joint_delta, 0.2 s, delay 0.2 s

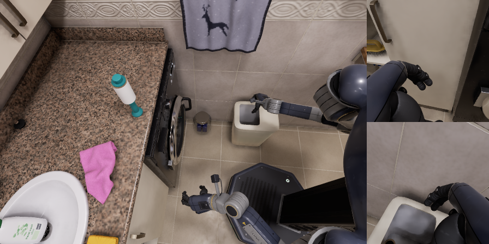R joints -35 -38 43 92 -15 -44 96, 268 -471 529, 24 4 -97, 18 -98 0, 68, tips 15 5 124, 24 88 125, 6 88 126, -10 41 66, -21 39 59. L joints -43 -19 17 115 -26 -60 91, 420 139 675, 38 -37 -85, -70 -71 0, 60, tips 15 -9 124, 24 -84 126, 7 -85 126, -10 -41 66, -22 -39 59. Torso joints 446. Base. Camera 343 237 1595, 24 -39 -89, -92 -37 -9

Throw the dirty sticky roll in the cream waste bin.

R576423416655497432513501t500500500i500501500m500500500r500500500l500500500 L500500500501500499499501t500500500i500500500m500500500r500500500l501500499 B500500500
